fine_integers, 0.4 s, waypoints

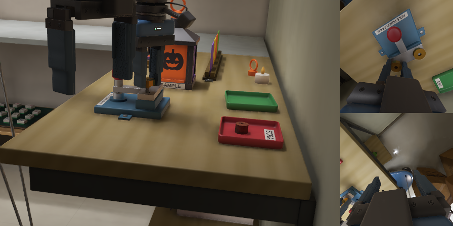R 570 -80 157, 0 0 -100, 0 -100 0, 94. L 426 226 75, -1 -1 -100, 24 97 -1, 29. Camera 933 -463 280, -52 80 -31, 83 56 5
57003,-7951,15738,31410,2,-11,9400,42578,22628,7489,-3856,-31112,93,2930

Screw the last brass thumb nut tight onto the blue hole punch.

56992,-7949,15750,31411,2,-5,9400,42601,22630,7202,-3868,-31180,30,2445
